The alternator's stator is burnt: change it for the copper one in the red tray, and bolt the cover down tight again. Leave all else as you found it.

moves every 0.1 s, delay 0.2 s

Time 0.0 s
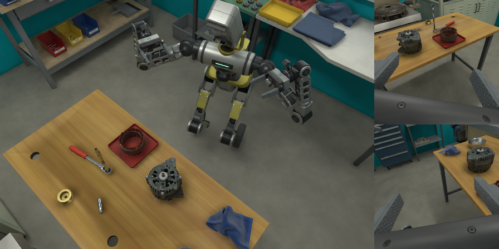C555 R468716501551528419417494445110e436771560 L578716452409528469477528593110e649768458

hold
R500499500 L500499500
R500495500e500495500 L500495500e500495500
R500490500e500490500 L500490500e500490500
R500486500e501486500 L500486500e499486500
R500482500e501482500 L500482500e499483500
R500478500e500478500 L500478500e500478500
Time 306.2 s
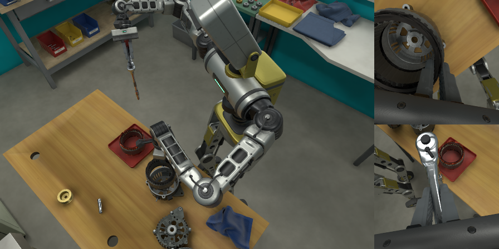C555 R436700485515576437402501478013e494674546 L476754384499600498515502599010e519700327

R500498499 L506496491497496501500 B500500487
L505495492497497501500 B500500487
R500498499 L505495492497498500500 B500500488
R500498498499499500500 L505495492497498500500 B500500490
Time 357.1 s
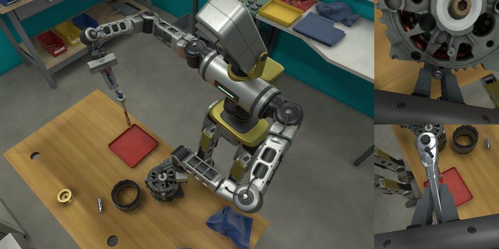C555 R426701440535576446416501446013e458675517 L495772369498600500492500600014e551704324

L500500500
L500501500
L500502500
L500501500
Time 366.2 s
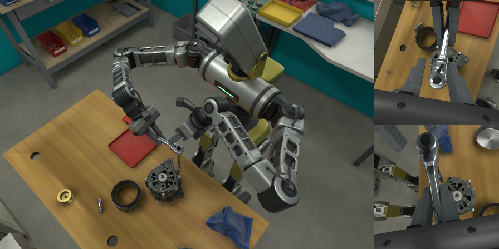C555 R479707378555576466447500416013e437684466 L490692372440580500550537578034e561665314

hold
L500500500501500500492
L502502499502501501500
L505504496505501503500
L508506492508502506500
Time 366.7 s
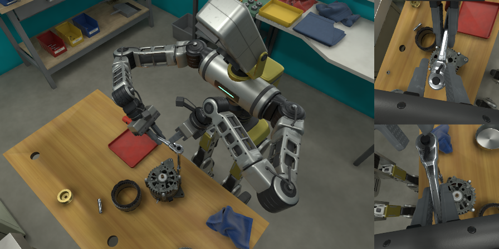C555 R479707378555576466447500415013e437684466 L490692372440580501550536579026e561665314

R500499499500499499500 L510507490511504508500e543524488
R500499498500497499500 L511509488513504509500e552526490
R500500496500494500500 L512509488514504510500
R500500494500489500500 L512509489514504510500
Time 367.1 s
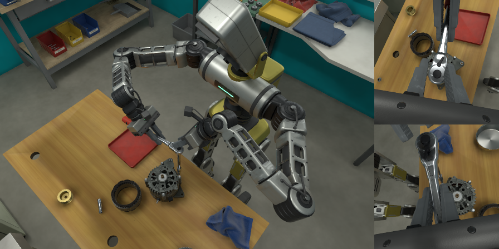C555 R479707378556576466448501415013e437684465 L494695369433573514550530581026e573673310

R499500491499485500500 L511509489513505510500
R499502490499483500500e503499473 L510511491513505510500
R499502490500483500500e504498471 L508511493514504510500
R499502490500483500500e505498471 L507511496514504510500
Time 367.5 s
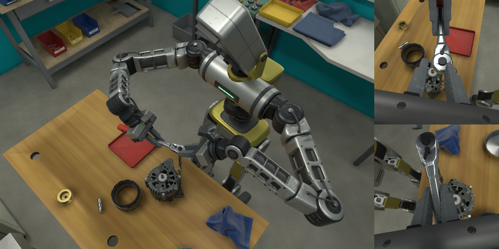C555 R478707375561576477464500407013e437685458 L499700364425558532552521583026e597684310

R498502489499483500500e507500469 L505512497514504510500
R498501489499482500500e508496469 L503512498513504511500
R498502490500483500500 L502513499513504511500
R498502490500484500500 L501513501513504510500
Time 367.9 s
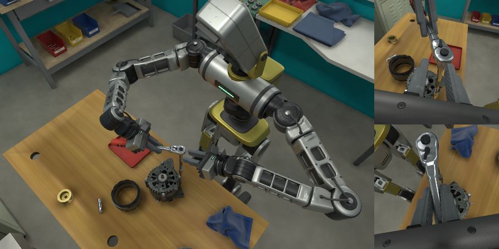C555 R478708370565576494491500400013e440684445 L501705362420538547554511583026e613688314

R498502491499486500500 L500513502513505510500
R498504494500490500500 L499514504513505510500
R499505497500494500500 L496513506513504510500
L488509511509502508500
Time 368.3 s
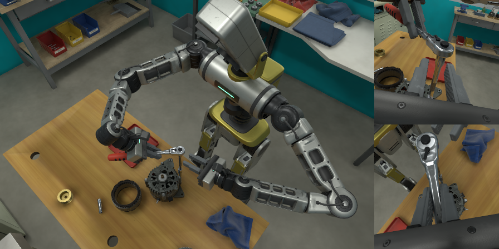C555 R477710366564576508512500401013e444683433 L502710362419518556557504582026e617698319

R499500500 L480505516505501505500
L480502516502501502500
L485501512
L493500506
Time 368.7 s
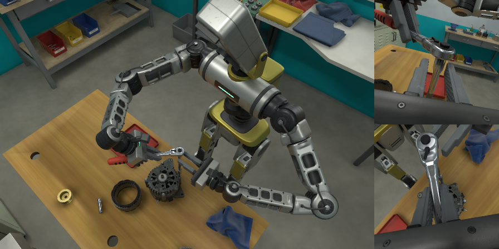C555 R477712366564576512518500402013e445683430 L495714367420500561561500580026e612713323

L498500502
hold
hold
hold
hold
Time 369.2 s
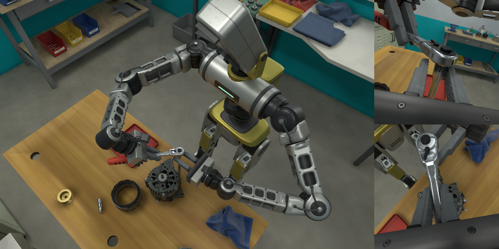C555 R477712366564576512517500402013e445683430 L492714370421500561561500579026e607715323

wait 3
R500500501 L501501500
R500501502 L501502501
R499502502 L501502501
R499501501500499500500 L500502501
R499501500 L500502500
R499501499 L499502500
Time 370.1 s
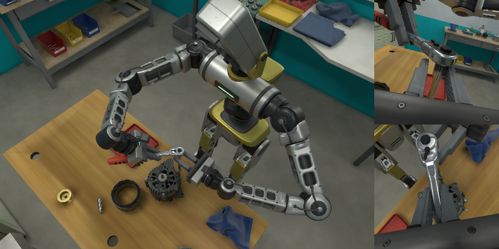C555 R477712366564576511517500402013e445683431 L493715370421500561561500579026e607715323

L499501500
hold
hold
R499500499 L500500499
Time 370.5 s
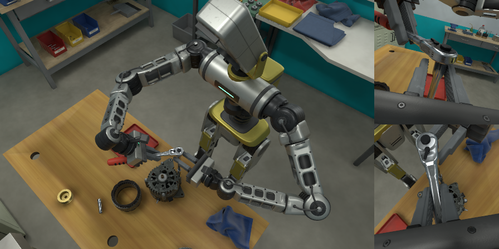C555 R476713366564576512518500402013e445684430 L492716370421500561561500579026e607716323

R498500498 L499500498
R498500497 L498500497
hold
R501499499 L501499500
R503499502 L504499502
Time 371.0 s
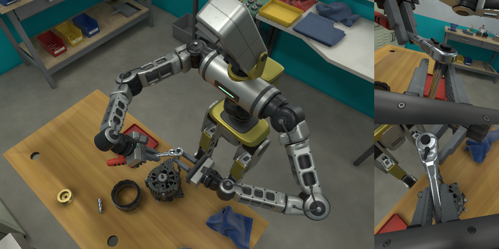C555 R476713365564575513518501402013e446684429 L492716369421500561561500579026e607716323

R504499503 L505500503
R503499503 L503500503
R500500502 L499500502
R496500501 L496500501
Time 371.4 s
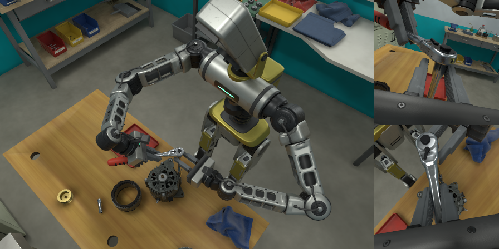C555 R477713366563577512518500402013e445684430 L493716370421500561561500579026e608715323

R495500500 L495500500
R495499500 L496500500
R499499500 L500500500
R502499499 L503500499
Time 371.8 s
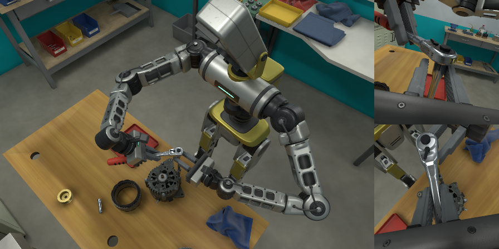C555 R476713366564576511518500402013e445684431 L492716370420500561561500580026e606716323

L503500499
R501499500
hold
hold
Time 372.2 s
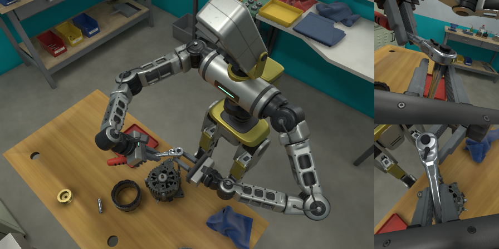C555 R476713366564576512518500402013e445684430 L492716370421500561561500579026e607716323

R500498500 L501498500
R501497501500501501500 L502497501
R501496504500505501500
R499497506500508500500
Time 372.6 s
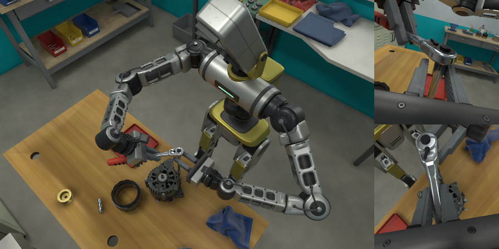C555 R476713366564576512518500402013e445684430 L492716370421500561561500579026e607716323

R499501504500506499500 L500502500
R500503501 L500504500
hold
hold
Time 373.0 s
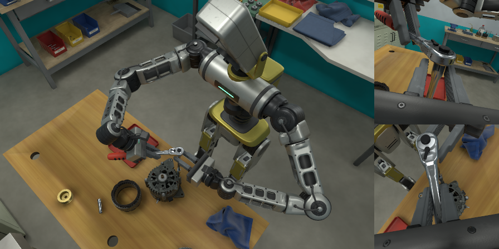C555 R476712368564577507510500401013e443684435 L493715370421500561561500579026e607715323

hold
R501500500 L500498500
R501498500 L500497500
R501500500 L500499500
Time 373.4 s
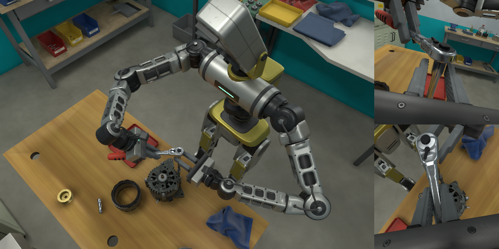C555 R476713368564576506510500400013e443685435 L493716370421500561561500579026e607716323

R500501500 L500502500
R500502500
L500501500
hold
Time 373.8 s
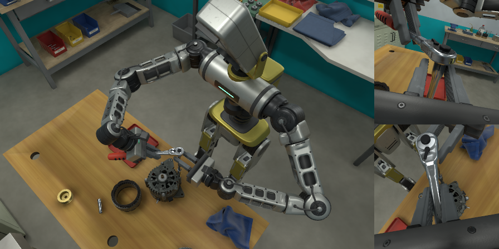C555 R476713368564576506510500400013e443685435 L493716370421500561561500579026e607716323

hold
R500499499 L500498500
R500498499 L500497500
R500499499 L500499500
R500501499 L501502500
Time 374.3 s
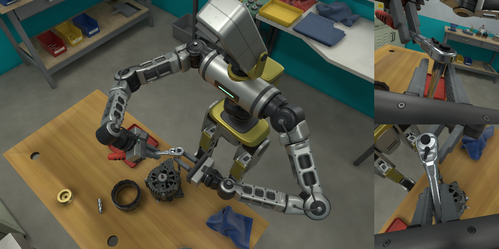C555 R476713368564576507510500400013e443685435 L493716370421500561561500579026e607716323

hold
R500501500 L500501500
hold
hold
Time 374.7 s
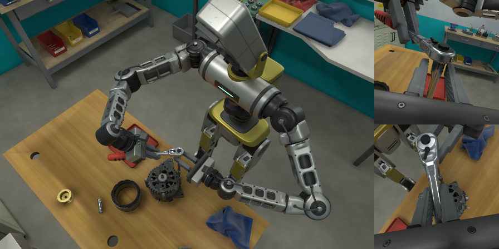C555 R476713367565576507510501400013e444685434 L493716370421500561561500579026e607716323

R500501499 L499499499
R499500499 L498499498
R498500498
L499500499
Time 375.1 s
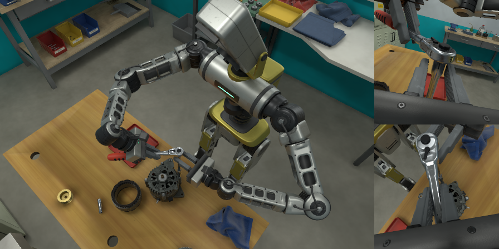C555 R476713367565576507510501400013e444685434 L492716370421500561561500579026e607716323

R500500500 L500500500
L501500501
R500500501
hold
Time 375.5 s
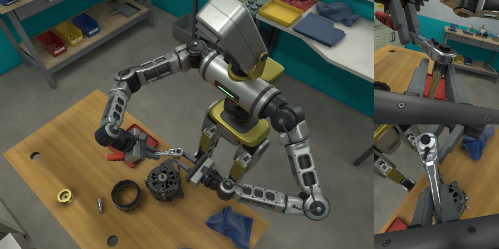C555 R476713367565576507510501400013e444685434 L492716370421500561561500579026e607716323

R500500500
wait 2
R500500499 L501500499
R501500498 L501500498
R501500497 L501500497
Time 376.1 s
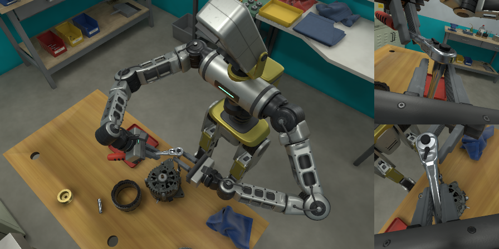C555 R476713367565576507510500400013e443685435 L492716370421500561561500579026e607716323

R501500497 L500500497
R501500500 L500500501
R501500503 L501500505
R501500505 L501500506
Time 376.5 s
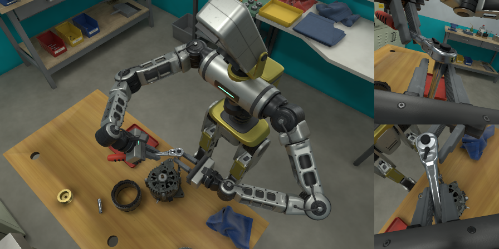C555 R476713367564576507510501401013e444684433 L493716369421500561561500579026e607716323

R500501504 L500500504
R499501501 L499499500
R497501498 L497500497
R497500497501500501500 L496500496
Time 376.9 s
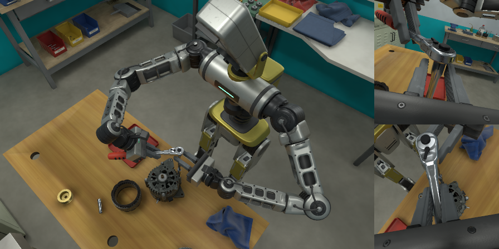C555 R476713368565576505509499400013e443685436 L493716371420500561561500580026e607716323

R497500497 L497500497
R499500499 L500500499
R502500501 L503500501
L503500502
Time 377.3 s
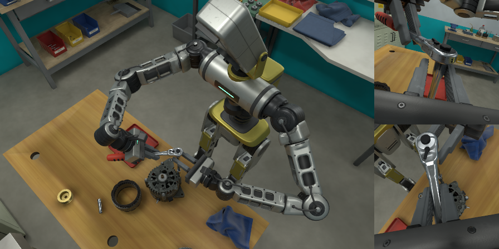C555 R475713367565575507509501400013e444685434 L491716369421500561561500579026e606716323

hold
R500500500
hold
L501500500
R501500499 L501500499
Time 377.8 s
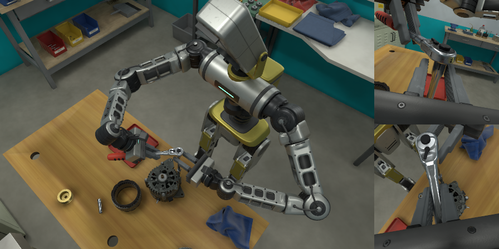C555 R476713367565576506509500400013e443685435 L492716370421500561561500579026e607716323

R502500498 L502500498
R502500497 L502500497
R502500497 L502500498
R501501500 L500500501
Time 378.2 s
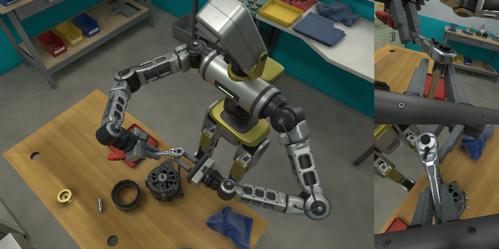C555 R476713367564576507509501400013e444685434 L493716369421500561561500579026e607716323

R500500504 L499500505
R499500506 L499500506
R499500505 L499499504
R498500501 L498499500
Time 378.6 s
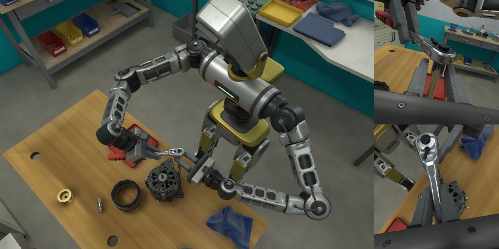C555 R476713367564577506509500400013e443685435 L493716370421500561561500579026e608716324

R498500497 L498500496
R498500495 L498501495
R499499496 L499500496
R500499499 L501500499
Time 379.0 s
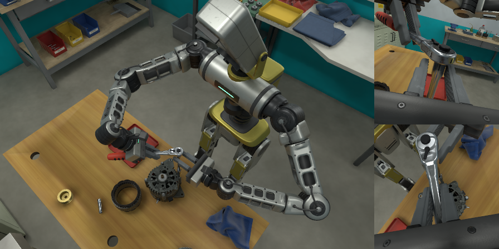C555 R476713368565576506509500400013e443685435 L492716370421500561561500579026e607716323

R502499502 L502500502
L502500503
hold
hold
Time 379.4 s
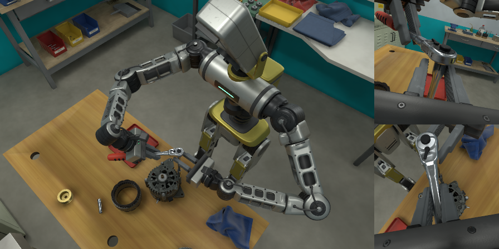C555 R476713367564576507509501400013e444685434 L492716370421500561561500579026e607716323

hold
R500499500 L500499500
R500498501500501500500 L500498500
R500498503500505500500
R500498505500508500500
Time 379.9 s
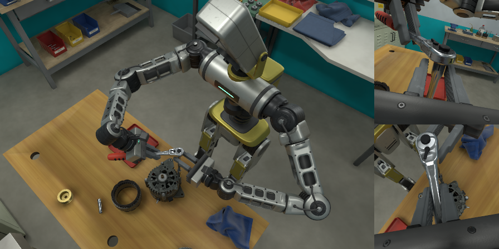C555 R476713367564576506509500400013e443685435 L492716370421500561561500579026e607716323

R499499504500506500500 L500501501
R499501502 L500503500
hold
hold
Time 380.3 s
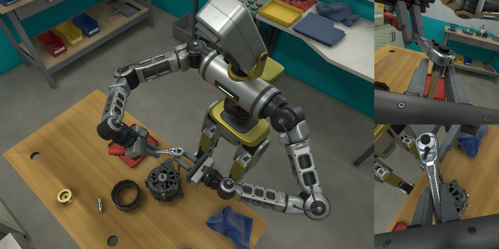C555 R476713369564577501501500400013e442686439 L492715370421500561561500579026e607716323

R500501500
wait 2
R500499500 L500498500
R501498501500501501500 L501497500
R501497503500505501500 L501498500
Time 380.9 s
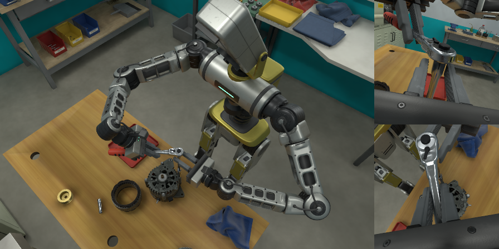C555 R476713369565576501501500400013e442686439 L492716370421500561561500579026e607716324

R500498505500508500500
R499500504500506500500 L500501501
R499501502 L499503501
hold
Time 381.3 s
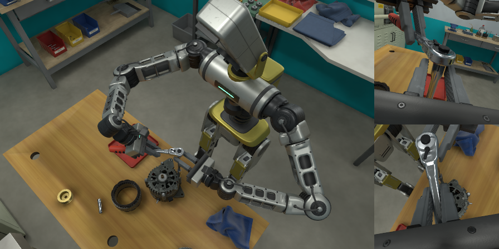C555 R476713370564577498496500400013e441686443 L493715370421500561561500579026e607716323

hold
R500501500
hold
hold
R500499500 L501498499
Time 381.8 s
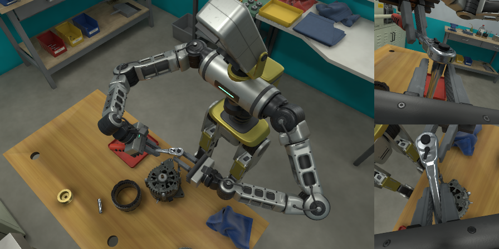C555 R476713370565576495492500400013e440686444 L492716370421500561561500579026e607716324

R501498501500501501500 L501497500e500495497
R501498503500505501500
R500498505500509500500
R500500504 L500501500
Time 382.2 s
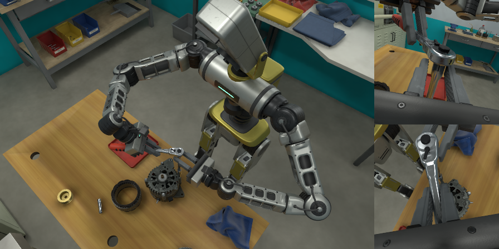C555 R476713371564576495492500400013e440686444 L493715370420500561561500580026e607715323

R500501502500502500500 L500502500
L500502500
hold
hold
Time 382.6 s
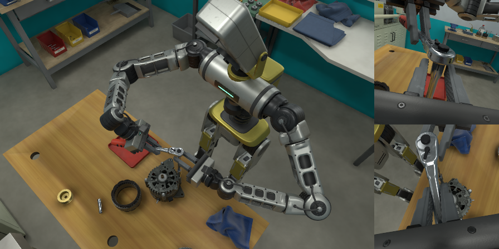C555 R476713372564576489483500401013e439687448 L493716370421500561561500579026e607715323

R500499500 L500499500
R500498500500501501500 L500497500
R501498503500505501500
R501498505500508500500
R500500504500506500500 L500501500
